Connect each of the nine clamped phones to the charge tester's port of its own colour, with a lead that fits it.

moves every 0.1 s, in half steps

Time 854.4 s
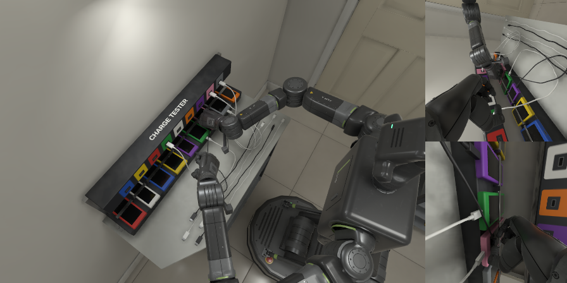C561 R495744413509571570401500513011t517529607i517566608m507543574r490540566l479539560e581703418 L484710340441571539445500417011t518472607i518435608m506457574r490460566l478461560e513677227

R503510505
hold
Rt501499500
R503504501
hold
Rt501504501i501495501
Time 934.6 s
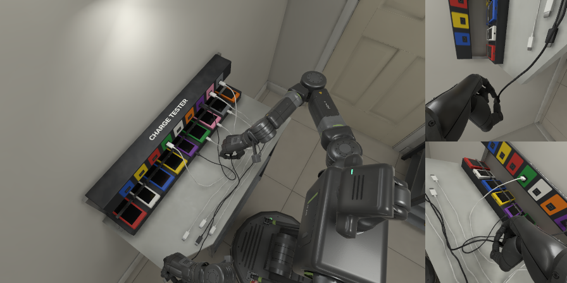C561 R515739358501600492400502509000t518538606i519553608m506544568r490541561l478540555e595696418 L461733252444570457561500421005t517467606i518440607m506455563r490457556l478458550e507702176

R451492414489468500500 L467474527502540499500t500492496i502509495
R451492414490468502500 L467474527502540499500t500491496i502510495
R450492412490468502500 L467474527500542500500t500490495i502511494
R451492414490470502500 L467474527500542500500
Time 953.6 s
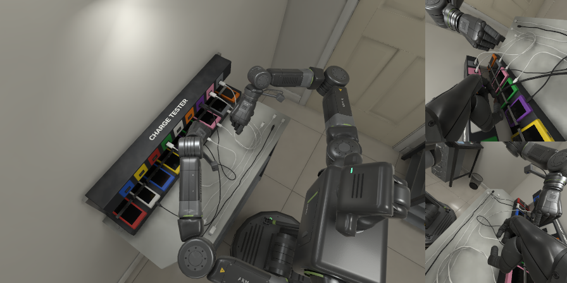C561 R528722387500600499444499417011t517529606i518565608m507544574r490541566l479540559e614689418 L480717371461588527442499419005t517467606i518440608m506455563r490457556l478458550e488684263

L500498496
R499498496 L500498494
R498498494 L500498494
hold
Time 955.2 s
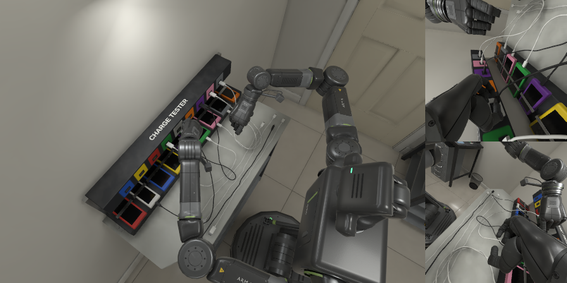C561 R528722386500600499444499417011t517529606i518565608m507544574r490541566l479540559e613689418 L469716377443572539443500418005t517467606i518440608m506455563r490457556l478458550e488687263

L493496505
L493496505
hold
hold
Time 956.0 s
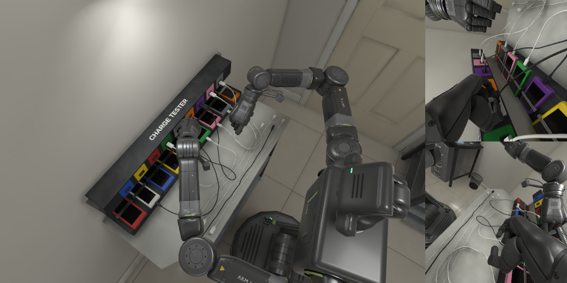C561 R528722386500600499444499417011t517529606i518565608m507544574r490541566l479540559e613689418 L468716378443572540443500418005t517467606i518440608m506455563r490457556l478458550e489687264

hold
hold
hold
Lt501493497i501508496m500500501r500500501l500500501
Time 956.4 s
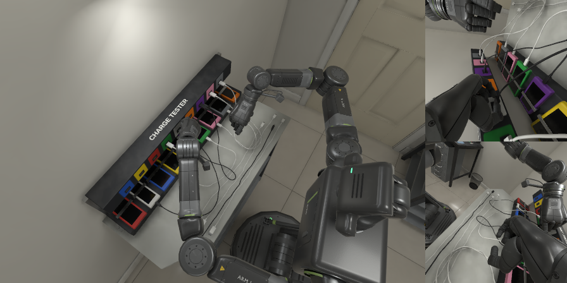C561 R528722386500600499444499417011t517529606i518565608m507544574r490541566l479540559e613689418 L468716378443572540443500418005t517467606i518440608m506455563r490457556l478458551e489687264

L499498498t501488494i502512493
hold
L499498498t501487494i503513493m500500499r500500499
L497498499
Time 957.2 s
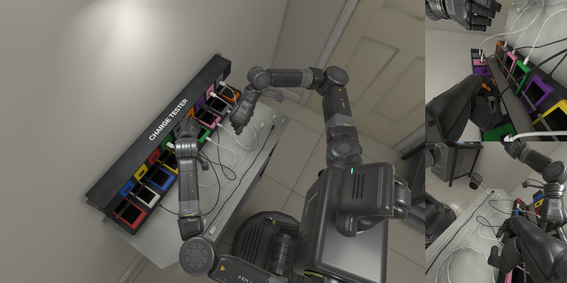C561 R528722386500600499444499417011t517529606i518565608m507544574r490541566l479540559e613689418 L467716379444572540442500419004t517467606i523441608m506455563r490457556l478458551e489688265

L496498501500502500500t502480489i499518488
L494498502t503478487i501520486
L494498500t503475484i504523483
L494498502t503473481i505524481
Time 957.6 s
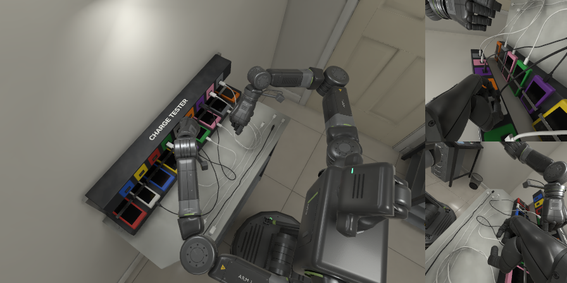C561 R528722386500600499444499417011t517529606i518565608m507544574r490541566l479540559e613689418 L467716379444572540441500419004t518467607i519441608m506455563r490457556l478458551e489688265

Ll501500499
L494498502
hold
hold
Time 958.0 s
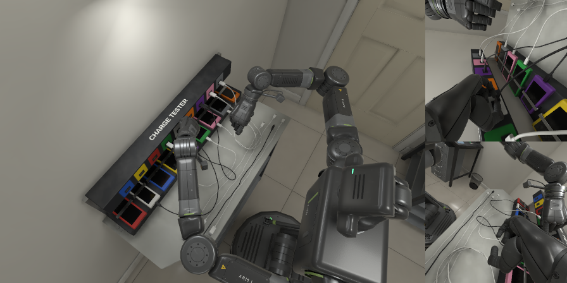C561 R528722386499600499444499417011t517529606i518565608m507544574r490541566l479540559e613689418 L467715379444572540441499419004t518467607i519440608m506455563r490457556l478458551e489688266

L492500501
hold
L491500503
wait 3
L496502500500500500500t502479487i504520487
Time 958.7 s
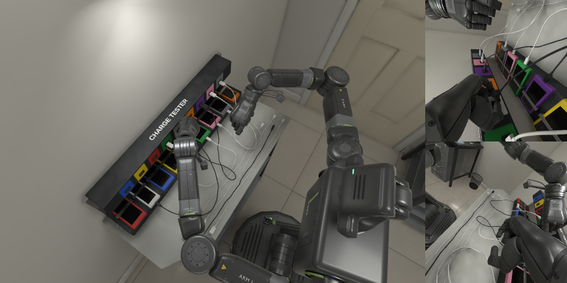C561 R528722386499600499444499417011t517529606i518565608m507544574r490541566l479540559e613689418 L467715379444572540441499419004t519467607i519440608m506455563r490457556l478458551e489688266

L499502498t500492496i501508496
Lt500501500i500499500
L499502496t500502500
Lt500503500i500498500
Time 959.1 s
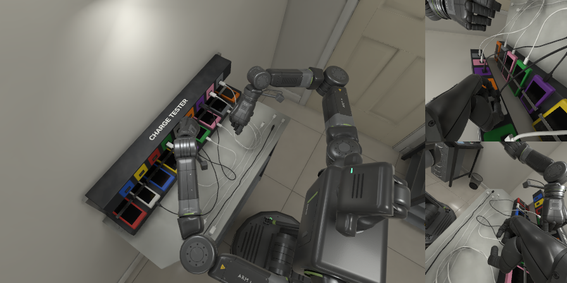C561 R528722386500600499444499417011t517529606i518565608m507544574r490541566l479540559e613689418 L467716379444572540441499419006t519468607i518439608m506455563r490457556l478458551e489688265

L502500495500498500500t500503500i500498500
L510500492501496502500t500504500i500495500m500500502r500501502l500501501
L518500485t499502500i499495500m500501506l501503503
L523500481503496503500i499497500m500502507r500501505l500501504e491490480
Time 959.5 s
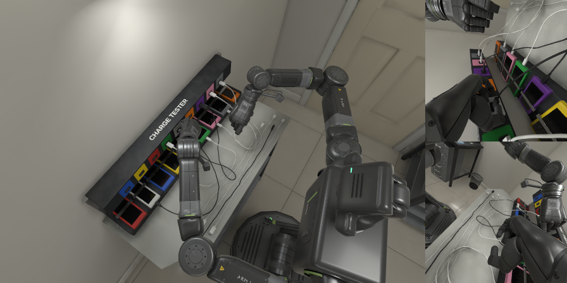C561 R528722386500600499444499417011t517529606i518565608m507544574r490541566l479540559e613689418 L469717378443572539443499418012t518472606i518434608m506456566r490458557l479460552e488688264

L523500481503494501500m500501507l500501503
L517500487503496501500m500500506r500501507l500500506
Lr500501505
Lr500501504
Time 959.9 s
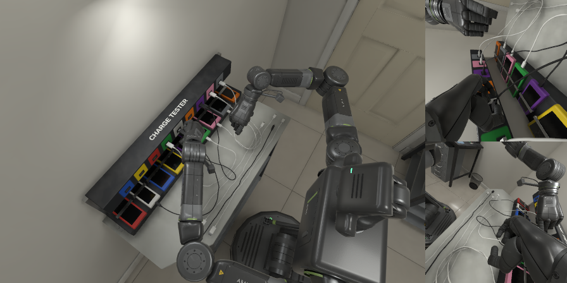C561 R528722386500600499444499417011t517529606i518565608m507544574r490541566l479540559e613690418 L471717376441571539444500417012t518472607i517434608m506457573r490460565l478461558e487687261

Lm500500501
Lm500500501r500500501
L500498496t500495500i501505500
L500500496
L500500494i501505500
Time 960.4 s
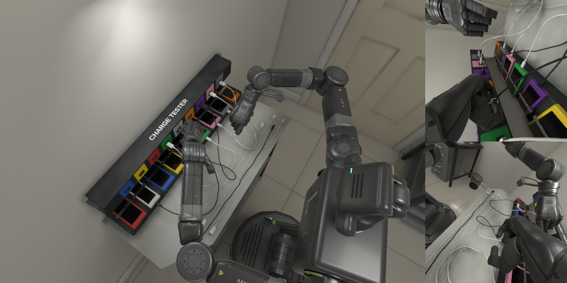C561 R528722386500600499444499417011t517529606i518565608m507544574r490541566l479540559e613690418 L471717376441571539444500417005t518468607i518438608m506457574r490460566l479461559e487687261

Lt500498500i500505500l500500501
Li500505500
Lt500499500
Lt500498500
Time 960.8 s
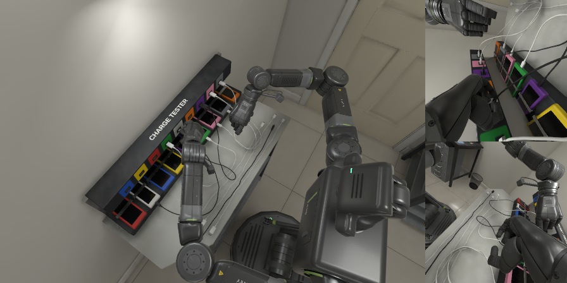C561 R528722386500600499444499417011t517529606i518565608m507544574r490541566l479540559e613690418 L471717376441571539444500417001t518466607i518443608m506457574r490460566l478461560e487687260

L500498500t500497500
L496498501t500497498i501505498m500500499l501500499
L494498502t500499500i500500499m500500501l501500500
L494496502t500498499i500503499m500499500
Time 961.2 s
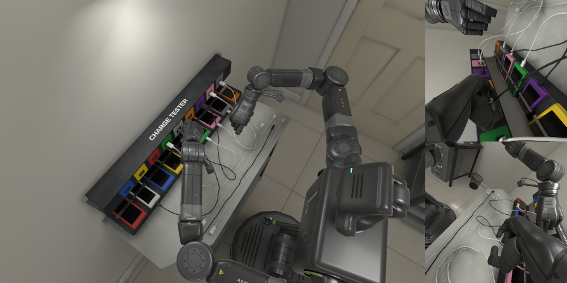C561 R528722386500600499444499417011t517529606i518565608m507544574r490541566l479540559e613690418 L470717376441571539444500417000t518463606i519445607m506457574r490460566l479461560e487687261

L492496503t500499501i500498501m500500501
L492496503t500501500i500500501
L489496504t500497499i500503499m500500499r500500499l500500499
L487496505t500495498i501505498m500500497r500500497l500500497
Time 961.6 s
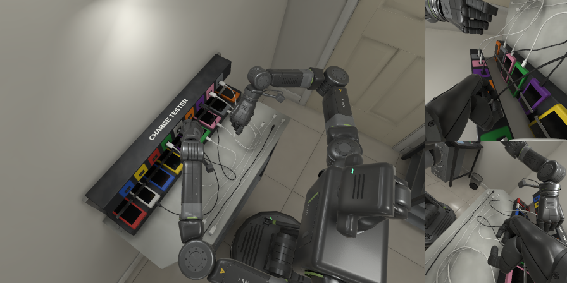C561 R528722386499600499444499417011t517529606i518565608m507544574r490541566l479540559e613690418 L470717377442571539444500417000t519463606i519445607m506456574r490460565l479461559e488687262

L482496504t500496498
L481496505i500503499m500500497r500500497
L481496505t499497499i500503499m500500497r500500497l501500498
L482498504m500500497l501500498
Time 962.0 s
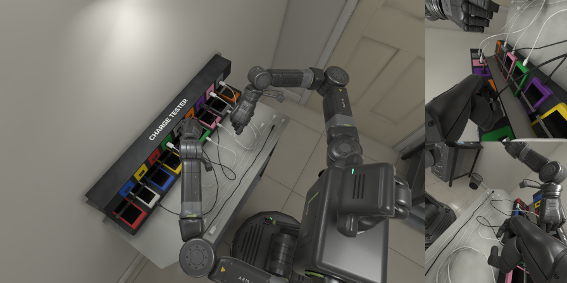C561 R528722386499600499444499417011t517529606i518565608m507544574r490541566l479540559e613690418 L469717378442571539444500417000t519463605i519446606m506456570r491460562l479461556e488687263

Lm500500497r500500497l500500498
Lt499496499i501504499m500500497r500500497l500500498
Lm500500497l500500498
L485498501i500504499m500500497r499499498l500499498
L487498500i500504499l500500498
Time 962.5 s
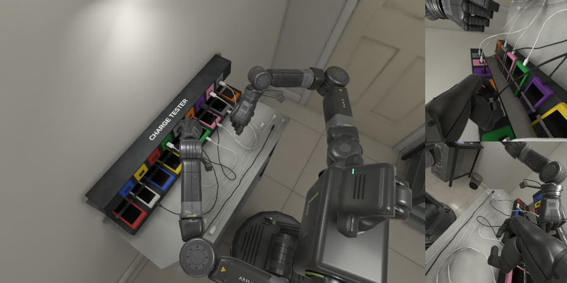C561 R528722386499600499444499417011t517529606i518565608m507544574r490541566l479540559e613690418 L469716378442571539444500417000t520463605i520446606m507456566r491460558l479460553e488687264

L493498498t498498500i499500500m500500501r500500501l500500501
L500498496500500500500t498504502i499494501m500500506r500501504l500500503
L502498495t498508502i498490501m500499507l500501504
L505494496t498509502i498489501m500500507r500500507
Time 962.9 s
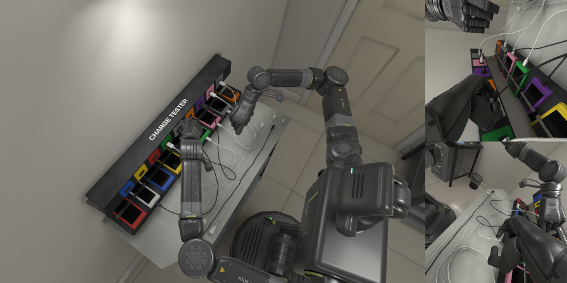C561 R528722386500600499444499417011t517529606i518565608m507544574r490541566l479540559e613690418 L469717378442571539444500417001t519465606i518441607m507456570r490460561l478460555e488687263

L508480493t499509502i499494500m500501504r500499504l500500502
L516464486t499506500i500498500m500500502r500499503l501500502
L541468466t500501499r500500501
L563482445l500500502e484476451
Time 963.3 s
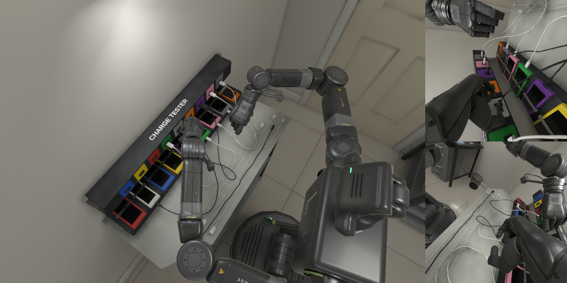C561 R528722386500600499444499417011t517529606i518565608m507544574r490541566l479540559e613690418 L472712376442571539444500417013t518473607i518435607m507456574r490460565l479461558e487685261

L578496433t500498499l500500502e482484440
L576502434t500499500
L562506447
L544504463
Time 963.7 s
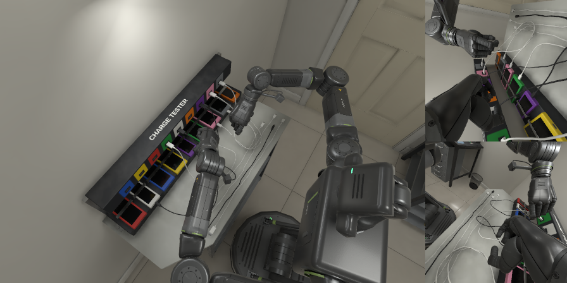C561 R528722386500600499444499417011t517529606i518565608m507544574r490541566l479540559e613689418 L486712364441571540444500417011t518472606i518435608m507456574r490460566l479461560e484683250

L525500480
hold
hold
hold
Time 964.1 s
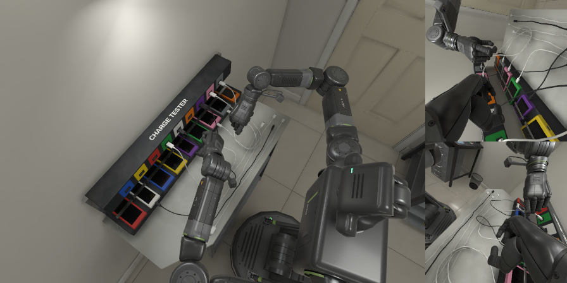C561 R528722386500600499444499417011t517529606i518565608m507544574r490541566l479540559e613689418 L489713362442571539444500417011t518472606i518435608m507456574r490460566l479461560e484683249

B497497496
B488489483
B476479465
B464469448
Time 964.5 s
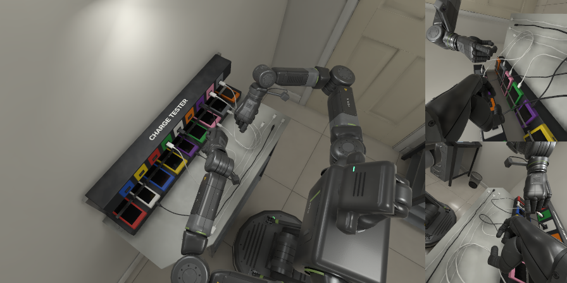C561 R536722390501600500441500419011t517529606i518565608m507544574r490541566l479540559e625689419 L496713368444571542440500420011t518472606i518435608m507456574r490460566l479461560e488683256

B458464440
B458464441
B464469449
B476479465
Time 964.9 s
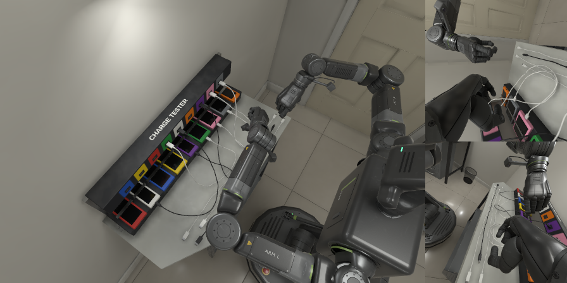C561 R579722406499600499428498430011t517529606i518565608m507544574r490541566l479540559e668689419 L536712390451571550428499431011t518472606i518435608m507456574r490460566l479461560e506683280

B489490483
hold
hold
hold
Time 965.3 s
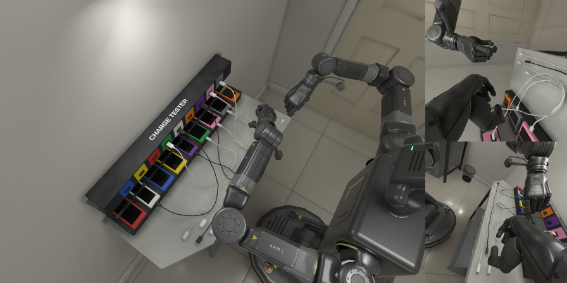C561 R583722406500600500426500432011t517529606i518565608m507544574r490541566l479540559e674690418 L539713392453571552426500433011t518472606i518435608m507456574r490460566l479461560e509683282

hold
hold
hold
hold
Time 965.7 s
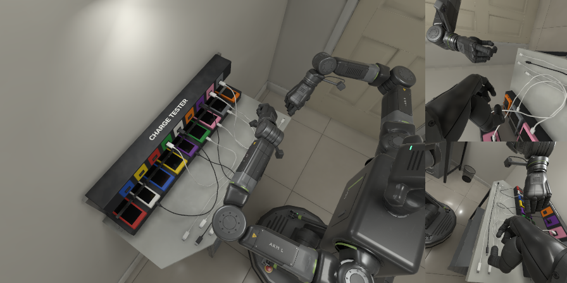C561 R585722407499600499426499433011t517529606i518565608m507544574r490541566l479540559e675689418 L541712393452571552426499433011t518472606i518435608m507456574r490460566l479461560e509683284

hold
hold
L501498497
hold
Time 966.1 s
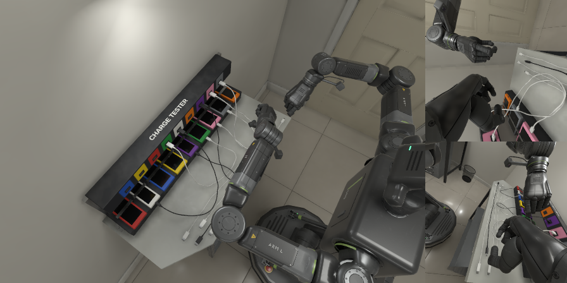C561 R584722407500600499426499432011t517529606i518565608m507544574r490541566l479540559e675689418 L540713392453571552426500433011t518472606i518435608m507456574r490460566l479461560e509683283

R501498497500502500500t500503500i500498500 L499498491500496500500i500499500
R496502498500506500500t501506498i501494498m500500499r500500499l500500499 L489500481500490500500
R492506498500510500500t500501500i500499500m499500500r500499500l500499500 L477502462500482500500
R489510498500514500500t500503499i500496499 L466506446500474500500
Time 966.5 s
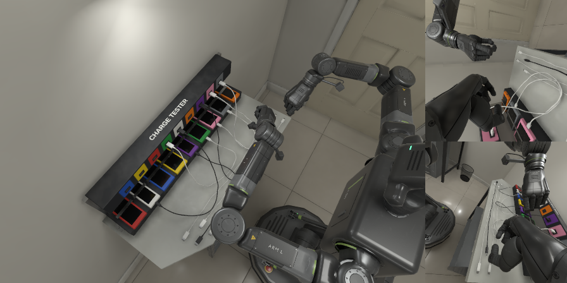C561 R583723407500600499424499435005t518533605i518562607m506544574r490540565l479539559e675690418 L539713389450571549430499429011t518471606i518434608m507456574r490460566l479461560e508683281

R486514500500518500500t501512495i502489494m500500498r500500498l500500498 L460508433500468500500
R484518501500524500500t500500501i500500501m500500501r499500500l500500501 L455508426500462500500
R482520502500528500500t501505498i501494498m500500499r500501499l500501499 L453508423501460502500
R481522503502528499500t499493504i498506504m500500501r500500502l500500502 L452508424501460502500
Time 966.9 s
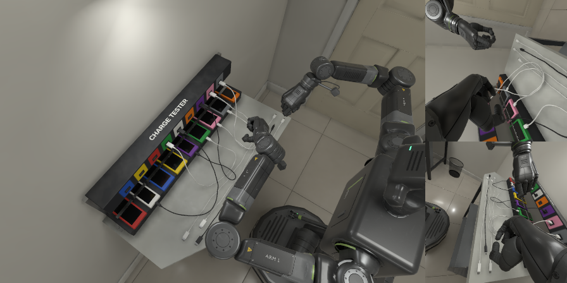C561 R580726408500600499416499446000t518536604i519558606m506543574r490540565l479539559e675690418 L530715376440571537448500415011t518471606i518434608m507456574r490460566l479461560e505685272

R479522505503528501500t499496502i499504502r500500501l500500501 L450510422500460500500
R478520503501528502500t499495502m500500501 L450510422500460500500e490502456
R479520502500530500500 L449510421500458500500e492500460
R479522502500530500500 L450510422498460501500e493500461
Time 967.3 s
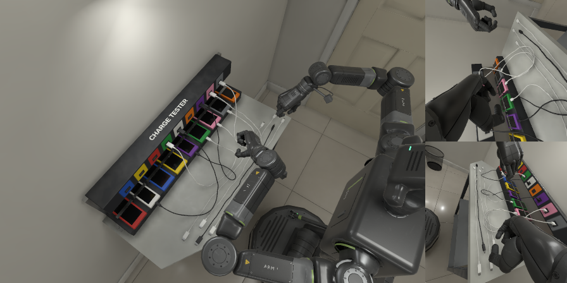C561 R576731409500600499407499463005t517533606i518562608m506543574r490540566l478539560e675691418 L520717361432571520472500404011t518471606i518434608m507456574r490460566l479461560e502687263

R479522502500528500500 L450510422498460501500e495504460
R478522503501528502500 L449512424498460501500e496504462
R478522503501528502500 L448510422500458500500e498504461
R479524502500528500500 L448512422500458500500e498506461
